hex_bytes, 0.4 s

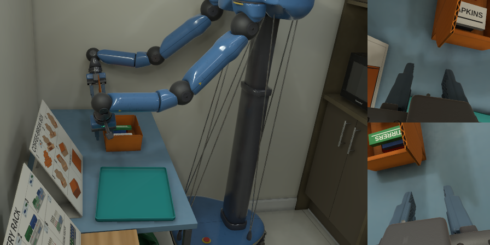R -369 717 1881, 21 84 -49, -96 10 -25, 44. L -261 718 1455, -5 84 54, 96 -10 25, 44. Base. Camera 1648, 4 40 92, 100 -9 0

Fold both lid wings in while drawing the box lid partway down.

8B47E16E18008008008718AF8266DE800800800885800800800
